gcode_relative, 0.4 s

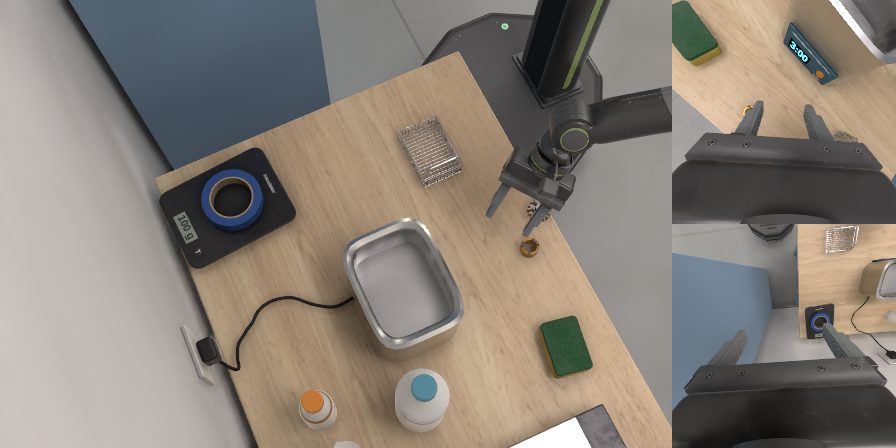R 611 72 523, 0 0 -100, 0 100 0, 110. L 389 538 111, 51 23 -83, 62 -76 17, 58. Camera 776 901 1480, -8 -33 -94, -92 40 -6

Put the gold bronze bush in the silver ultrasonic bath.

T1 G91 G1 X-0.5 Y0.6 Z0.0
T2 G91 G1 X-38.3 Y30.6 Z-47.0 A6.2 B5.6 C-9.1 S58.2
